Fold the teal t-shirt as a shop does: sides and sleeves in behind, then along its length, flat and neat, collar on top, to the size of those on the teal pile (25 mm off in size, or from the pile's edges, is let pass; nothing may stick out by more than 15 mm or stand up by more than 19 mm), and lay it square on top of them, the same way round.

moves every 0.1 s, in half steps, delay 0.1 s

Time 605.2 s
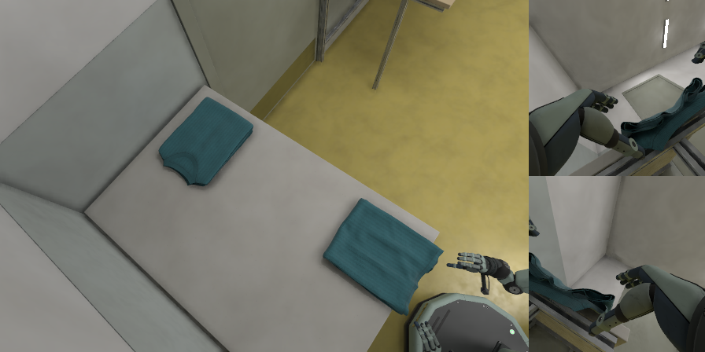C568 R630789273401504513496400502080t512491604i518587605m503587605r489588602e719769264 L593789226464504593503600496081t512508604i518413605m504413605r489412602e621769142

hold
hold
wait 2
R500498500 L500498500
R496498501 L497500503
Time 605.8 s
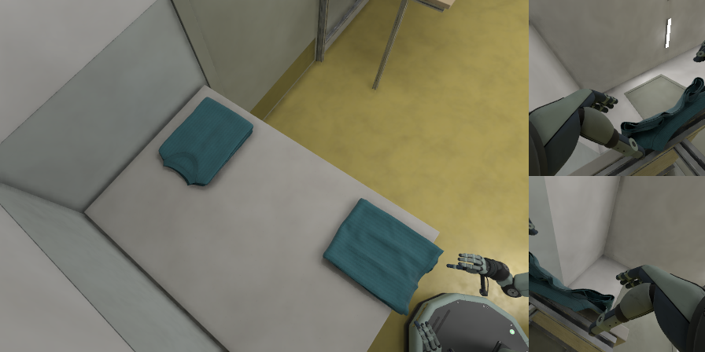C568 R630789272401503515497400502080t512491604i518587605m503587605r489588602e718770262 L594789226464503593502600498081t512508604i518413605m504413605r489412602e623770143

R490498502501500501500 L496502507501498501500e514506508
R489498500e491504489 L495502509e519508510
R492498500503500503500e496504487 L496504507501500501500e513506512
R492498500 L494502506e509506514
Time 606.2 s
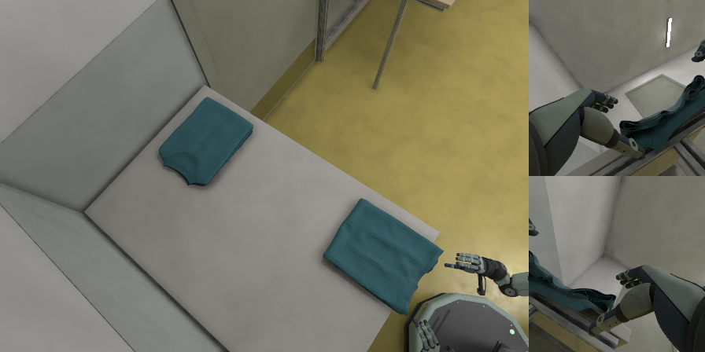C568 R628789273401502515498400501080t512491604i518587605m503587605r489588602e717770261 L592790228463502593502600498081t512508604i518413605m504413605r489412602e625771145

R490498502501502501500 L494502506501500501500e507504515
R490498502501502501500 L496502507501500501500e509504517
R490498502500500503500 L495500509503500503500e507504515
R490498502501500504500 L493500507e507504515
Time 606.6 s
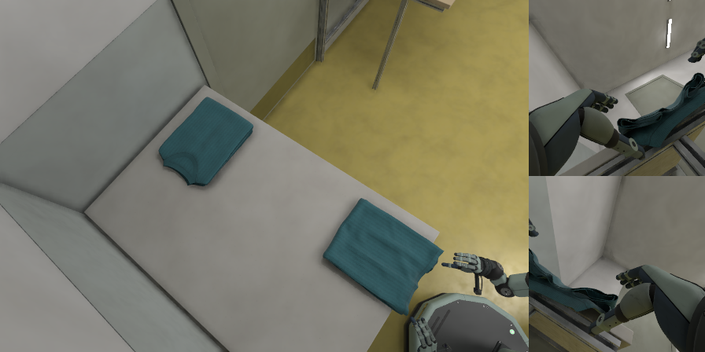C568 R626788273401500516500400500080t512491604i518587605m503587605r489588602e715771260 L591790229463501593501600500081t512508604i518413605m504413605r489412602e627772148

R490498502e493504490 L495502509e506502514
R490498502 L496502507501498501500
R493498502501500501500 L496500507
R492498503 L493498507500500503500
